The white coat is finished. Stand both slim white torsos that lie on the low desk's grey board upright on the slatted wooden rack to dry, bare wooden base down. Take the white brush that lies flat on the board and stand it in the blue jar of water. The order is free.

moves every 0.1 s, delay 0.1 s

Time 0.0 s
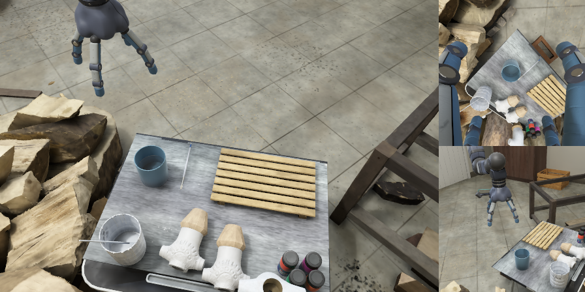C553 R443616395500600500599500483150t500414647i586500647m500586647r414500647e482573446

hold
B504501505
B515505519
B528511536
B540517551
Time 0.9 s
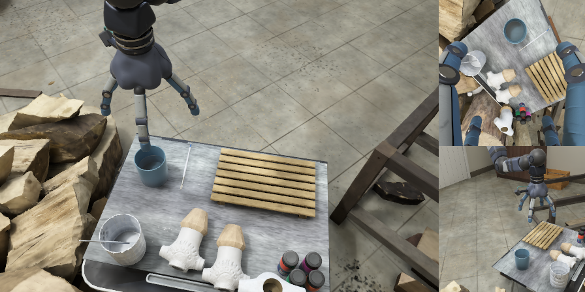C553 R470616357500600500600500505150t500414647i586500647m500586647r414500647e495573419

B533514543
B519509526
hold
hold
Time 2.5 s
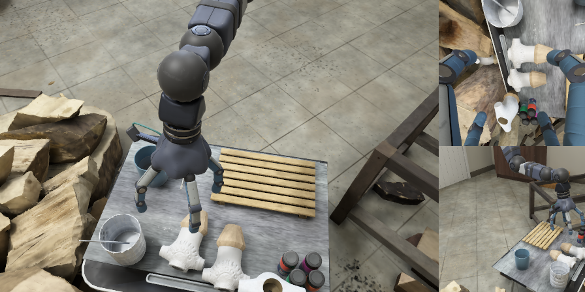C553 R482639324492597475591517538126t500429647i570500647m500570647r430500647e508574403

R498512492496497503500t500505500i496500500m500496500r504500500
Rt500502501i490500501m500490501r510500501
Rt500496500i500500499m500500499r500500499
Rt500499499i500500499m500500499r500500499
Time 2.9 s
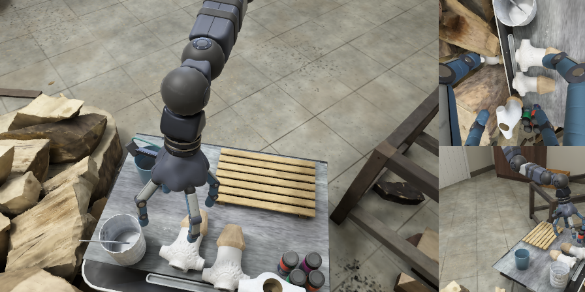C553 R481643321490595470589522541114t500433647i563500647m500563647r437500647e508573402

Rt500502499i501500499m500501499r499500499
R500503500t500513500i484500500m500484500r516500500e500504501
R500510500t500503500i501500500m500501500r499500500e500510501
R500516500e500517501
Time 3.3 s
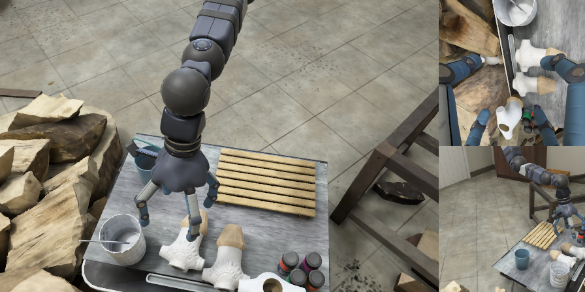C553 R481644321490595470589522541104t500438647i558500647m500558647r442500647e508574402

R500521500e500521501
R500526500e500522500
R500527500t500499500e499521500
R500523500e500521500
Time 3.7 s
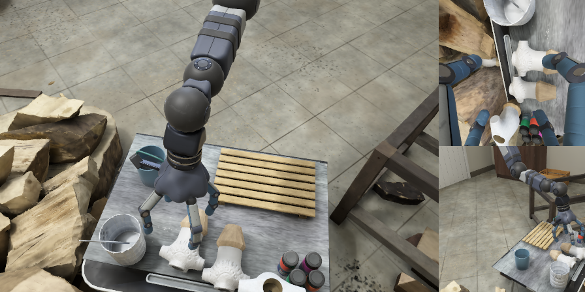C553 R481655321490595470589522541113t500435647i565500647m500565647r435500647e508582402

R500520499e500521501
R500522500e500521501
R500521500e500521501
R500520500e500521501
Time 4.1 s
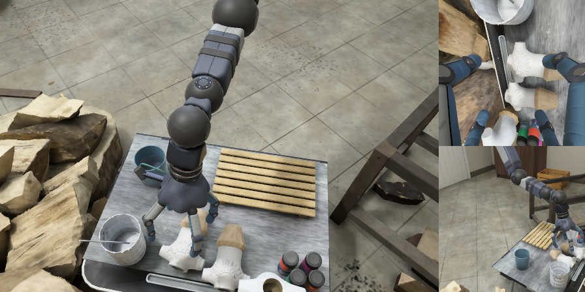C553 R481665321490595470589522541114t500435647i565500646m500565646r435500646e508591402

R500520500e500521501
R500521500e500521501
R500521500e500521501
R500519500e500521501
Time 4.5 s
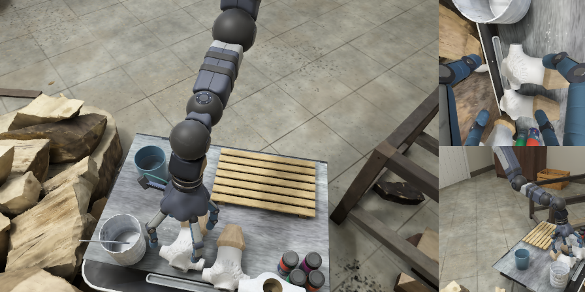C553 R481674321490595470589522541114t500435647i565500646m500565646r435500646e508600402

R500515500e500521502
R500509500e500515502
R500503500
hold
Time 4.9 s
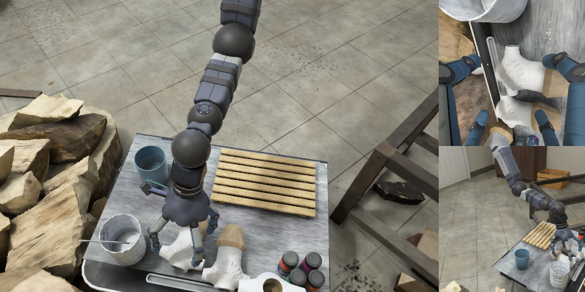C553 R481679321490595470589522541114t500435647i565500646m500565646r435500646e508609403

hold
hold
R500510498
R499519496
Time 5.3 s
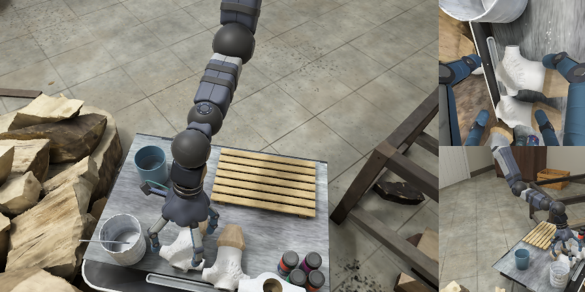C553 R481679321490595470589522541114t500435647i565500646m500565646r435500646e508609402

R498524495
R498526496501499499500
R499525498503499499500
R500521501504500499500
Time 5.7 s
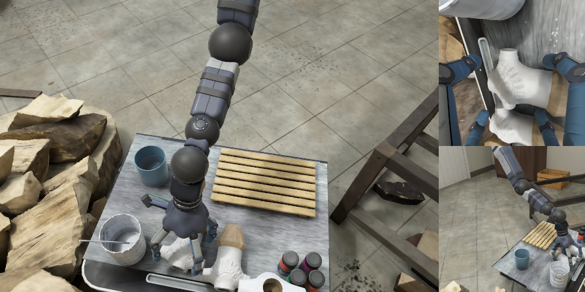C553 R480690319491595471588521542114t500435647i565500646m500565646r435500646e506605397

R503513507506500498500
R505506513509500497500t500503500i498500500m500498500r502500500
R505502514509500497500t500506500i494500500m500494500r506500500
R504500511507500498500t500502500i491500500m500491500r509500500
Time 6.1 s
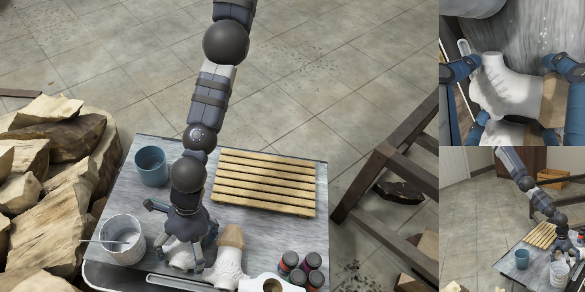C553 R482695323494598481589514544113t500436647i565500646m500565646r435500646e503598389

R504501510506500498500i498500500m500499500r502500500
R503501509505500498500t500506500i490500500m500490500r511500500
Rt500517499i478500498m500478498r522500498
Rt500523498i470500496m500470496r530500496
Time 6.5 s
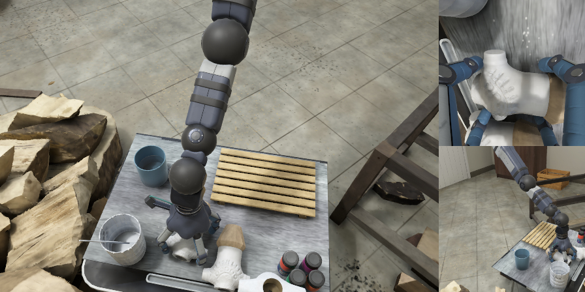C553 R483695326497599489589508544100t500441647i557500647m500557647r443500646e503597387

Rm500476496r525500496
Rt500519496i471503493m503473494r527499494
R500499500i471505493m505475494
Ri471506493m506475494r525496494
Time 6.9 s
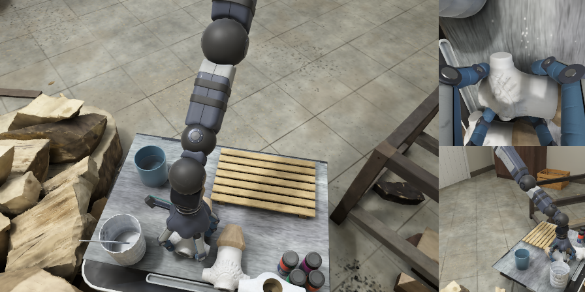C553 R483695327497599489589508544080t500451646i550497646m497547646r453502646e503597387

Ri471507493
Rt500516497m507475494r525495494
Ri471508493r525494494
R499499499m508475494
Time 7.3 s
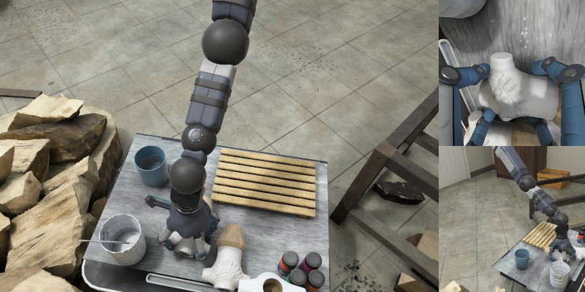C553 R483695327497599489589508544080t500451646i550497646m497547646r453502646e503597388

R499492499498500501500
R499484500495501502500i471509493m509475494r524494494
R500477503491501503500
R500469503487500504500i472510493m511475493r524493494
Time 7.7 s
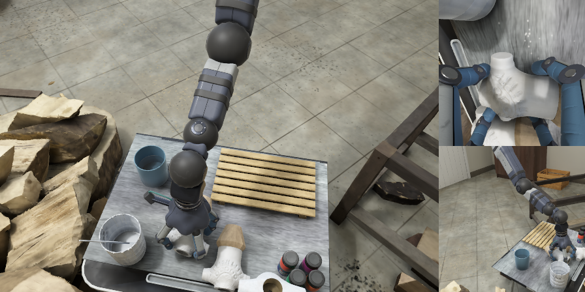C553 R483690326495599484589512543080t500452646i550497646m497547646r453502646e505603394

R502464502483499506500
R506462502480498507500i472511493m512474493
R516465506478497507500
R525472511477495507500
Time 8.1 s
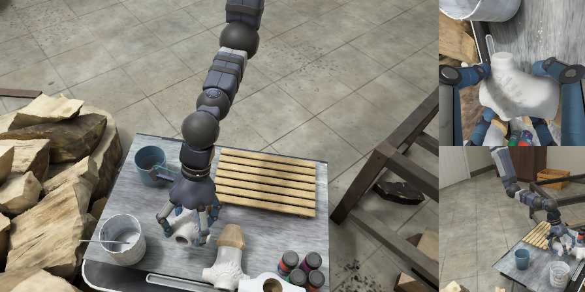C553 R485674327487590458587531539080t500452646i550498646m497548646r453501646e512615414

R532480516477493506500i472512493m513475493r523493494
R538485520477492505500
R541489524477491505500
R543492527477490504500
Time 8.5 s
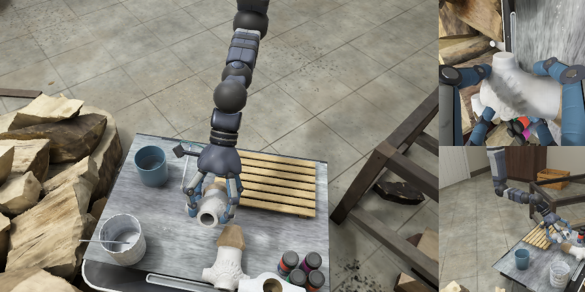C553 R499665334486569429579551534080t500452646i551499646m498548646r454500646e520620440

R543493528477489503500t500514497m514474493r521495495
R542494528478488502500
R541495527478487501500
R542496525478487500500
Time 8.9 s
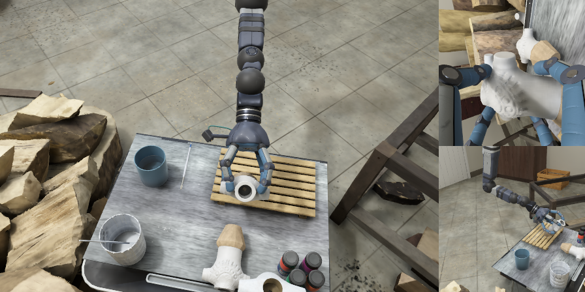C553 R518662346497542409572564527080t500453646i552499646m498548646r455499646e522617465

R542496525479486499500m515474492r519496495
R541496524480485498500
R540498525481485496500e485500498
R538501525481486496500i470512493
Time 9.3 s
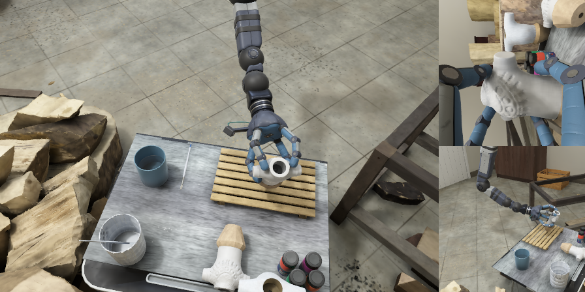C553 R536660357518513402568570522080t500453646i552499646m499549646r455499646e516615473

R532504524482487496500
R526507522484489495500
R520509518487491495500t500512497i470512492m513473492r518497496
R514511514490493496500
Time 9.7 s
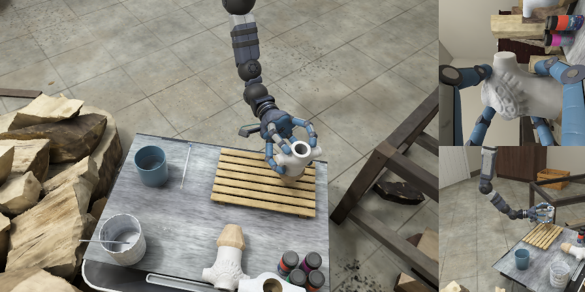C553 R549662368535487407570570517080t500453646i553499646m500549646r455499646e513617466

R508508508493496497500
R504503503
hold
Rt500512498i470513492r517498496
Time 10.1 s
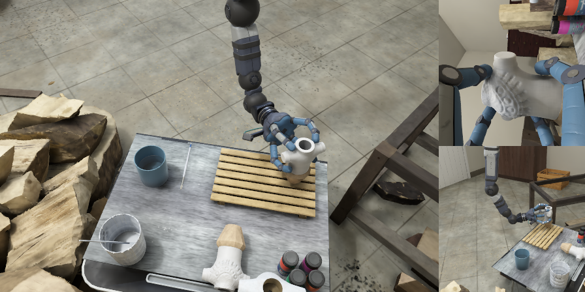C553 R552664371539478410571569514080t500453646i553500646m500549646r456500646e515619456

hold
R500501499500499500500
R500503500501499500500
R500504501
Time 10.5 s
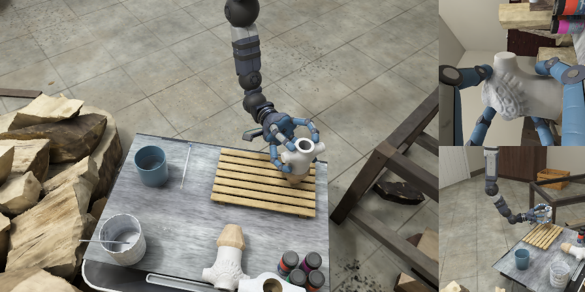C553 R552665371540479411571569515080t500454646i553500646m500550646r455500646e515619456

R500504501
R501504500501499500500t500511498m512473493r516498497
R501505500
R500505501
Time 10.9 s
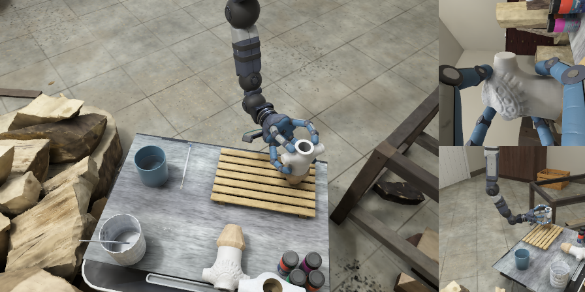C553 R553667372541480411571568517080t500454646i553500646m499550646r455500646e515619455

R500504501
R501504500
R500504499t501510498i470511492r515499497
R500505499
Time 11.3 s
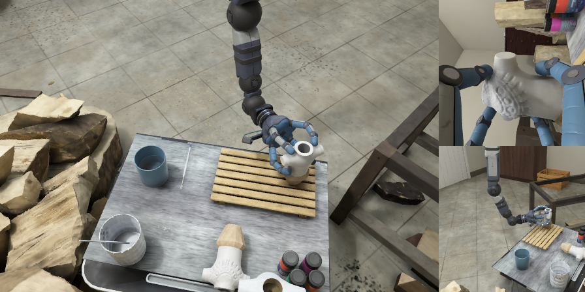C553 R553669372540480411571568517080t500454646i553500646m499550646r455500646e516620452

R500500500
hold
hold
R500500500t501510498m511473493r515500497
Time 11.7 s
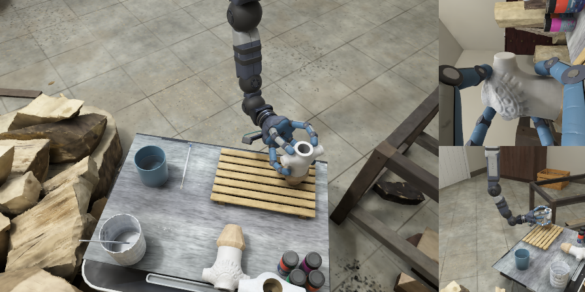C553 R552669372541480411571569517080t500453646i552500646m499550646r455500646e517620452

Rt501510498
Rt501510498
Rt501509498i474509494m509476494r513500497
Rt500504499i489503499m503490498r505500499
Rt500499500i500500501m500500501r500500501
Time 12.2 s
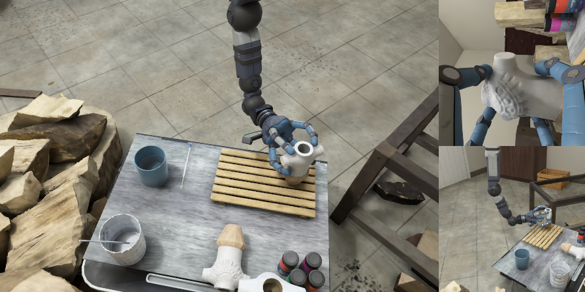C553 R553669372541480411571568517080t500453646i552500646m499550646r455501646e517620452

Ri501500500m500501500r499500500
R500500501t500499500
Rt500499500i501501500m501500500r499500500
Rt500498500i502501500m501502500r498500500
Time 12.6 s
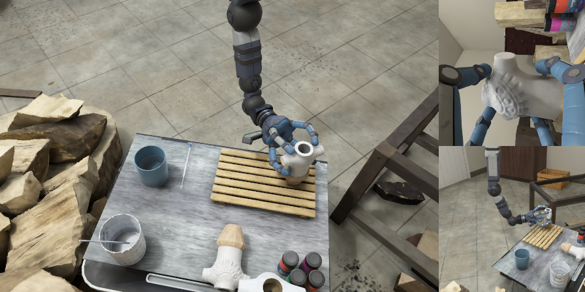C553 R553669372541480411571569517084t500452646i554499646m498552647r453501646e516620452

Rt500493500i506501500m501506500r492500500
Rt500490500i510501500m502510500r489499500
Rt500488500i511500500m501511500r486499500
Rt500489500i510500500m501510500r488499500
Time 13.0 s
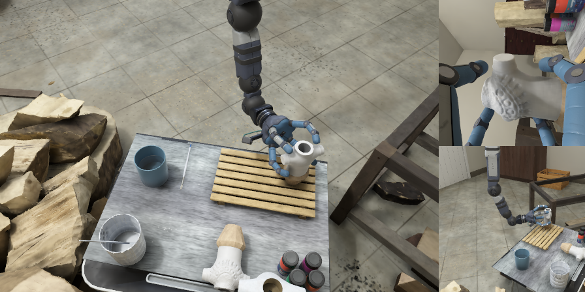C553 R553669372541480411571568517098t500444646i561500647m500558647r445500646e516620452

Ri505500500m500505500
Ri501500500
Ri499500500r498500500
Ri498500500
Ri498500500
hold
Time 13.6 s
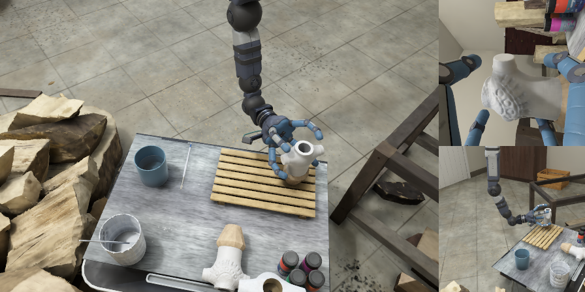C553 R553669372541480411571568517114t500435646i566500647m500565647r435500647e516620452

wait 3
R497499506
R494498513
R489496522
R485495527501501500500
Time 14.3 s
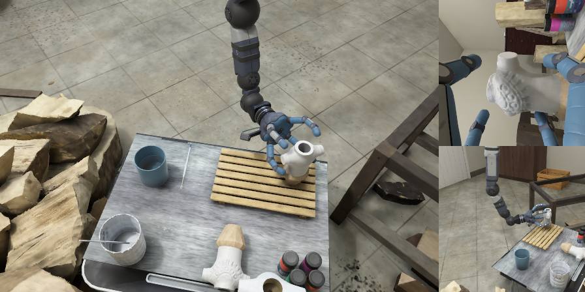C553 R551668376541480411571568517114t500435646i566500647m500565647r435500647e515619455

R478495522507505502500
R471494513514510505500
R470494503518512506500
R473496494519513505500
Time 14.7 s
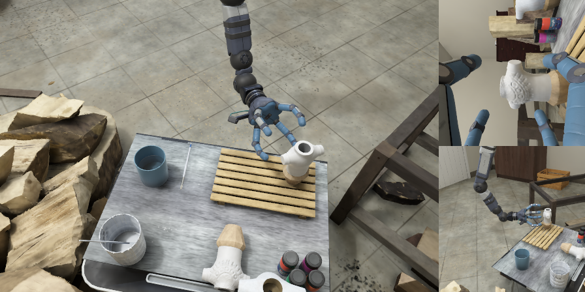C553 R540666383532495405569569520114t500435646i566500647m500565647r435500647e509614473

R476497487519513504500
R476498485520513503500
R475499485521513502500
R477500485520512502500
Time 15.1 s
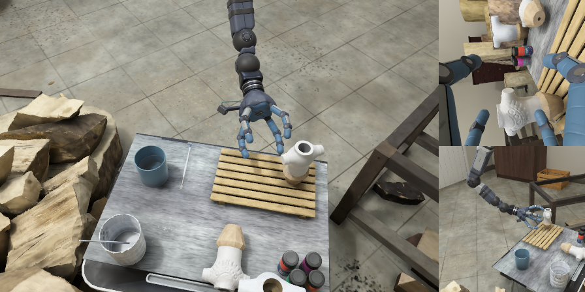C553 R529666378513525404570566527114t500435646i566500647m500565647r435500647e511607487

R485501488515508501500
R492501492509504500500e491502495
R494502495506502500500e493503495
R495504495506503500500e529503497
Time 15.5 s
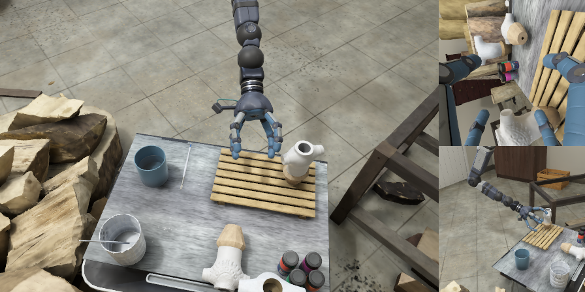C553 R523667374504544410572561533114t500435646i566500647m500565647r435500647e513607488

R498502494506503499500e560503494
R499500493505502500500e552503489
R495500493505501501500e512504492
R492501493505501500500e481504497
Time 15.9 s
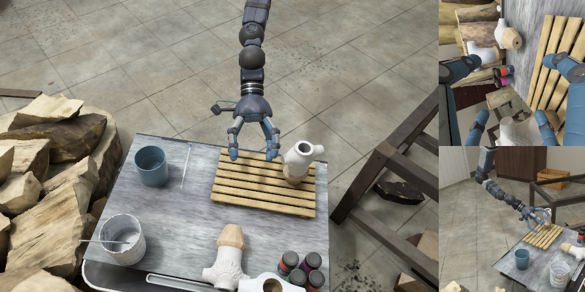C553 R522668371500551414573558535114t500435646i566500647m500565647r435500647e531608485

R492503487509502500500
R492506476517504499500
R492508464522505498500
R491509459524504498500
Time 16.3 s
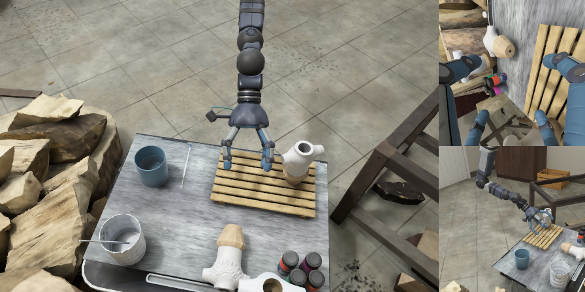C553 R518670364498566425575550542114t500435646i566500647m500565647r435500647e523612478

R491509460525502498500
R492508461525502498500
R492506461524502499500
R491504461524502498500
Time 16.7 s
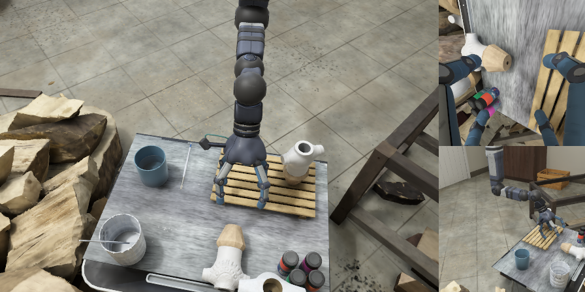C553 R514675347497588453578531554114t500435646i566500647m500565647r435500646e521620447

R491502464523502498500
R490500468520502499500
R493499475516501499500e489477440
R494500481513501499500
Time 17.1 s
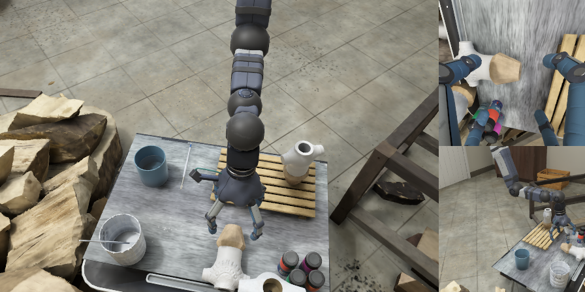C553 R511676332499599483580511558114t500435646i566500647m500565647r435500646e518615413

R494500488509501499500
R498501494
hold
hold
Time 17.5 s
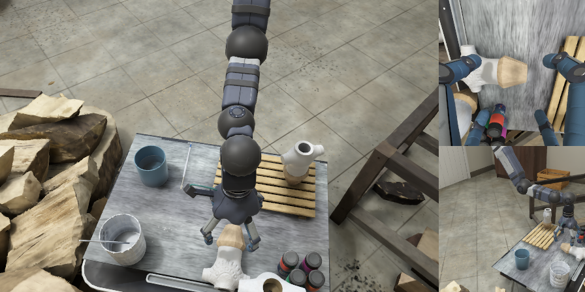C553 R509676328500600494581504558114t500435646i566500647m500565647r435500646e515607398

hold
R501510497
R502522496501500500500
R501527496
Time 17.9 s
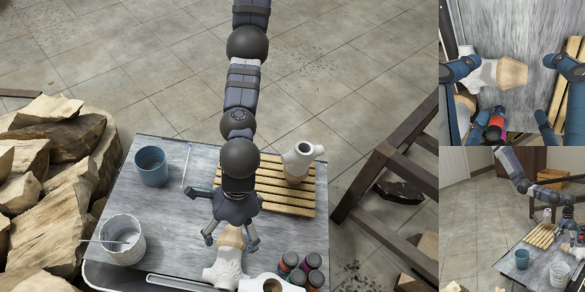C553 R509679328500600494581504559114t500435646i566500647m500565647r435500646e515607398

R499527495501500500500
R499524496
R500519497501500500500t500502500i498500500m500499500r502500500
R501511501t500505500i495500500m500496500r505500500
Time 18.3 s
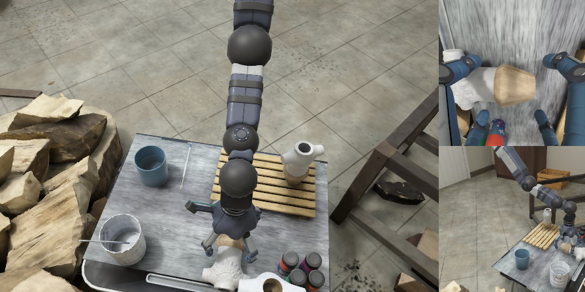C553 R509690326500600496581502559114t500435646i566500647m500565647r435500646e515602391

R501503504i495500500
R501500508i495500500m500496500r505500500
R501500508t500502500i495500500m500496500r505500500
R501500507i495500500m500496500
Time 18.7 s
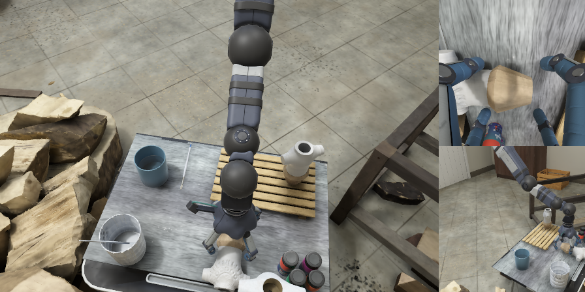C553 R509692328500600496581502559105t500440646i561500647m500561647r440500646e515602390

R502500507t500502500m500496500
R502500512t500503500
R503500515t500500501i497500500m500498500r503500500
R503500518t500504501i492500500m500493500r508500500
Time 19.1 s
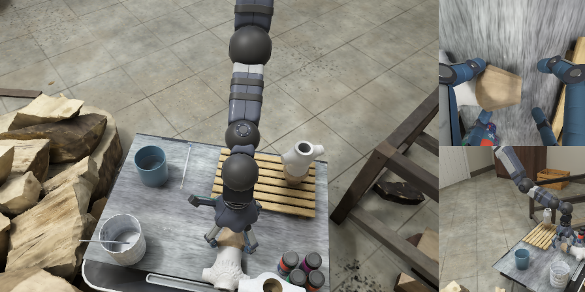C553 R510692332500600496581502559099t500442646i557500647m500557647r443500646e516606396

R503500519r509500500
R503500518t500505500i493500500m500493500r508500500
R503501517t500505499i495500499m500495499
R502500514i497500500
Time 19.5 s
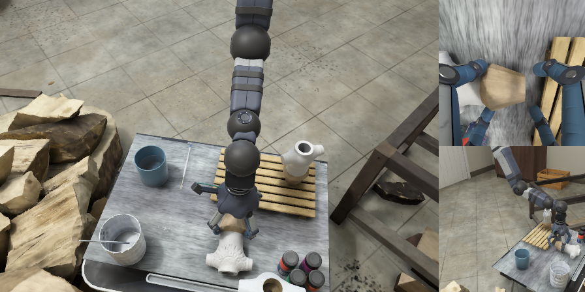C553 R511692340500600496581502559090t500445647i549500647m500551647r450500647e517612406

R501499512t500502500m500499500
R501495506t500499501i501500501m500501501r500499500
R500490499t500497501i502500500m500502501r499500500
R499486491499500500500t500496500i504500500m500504500r496500500
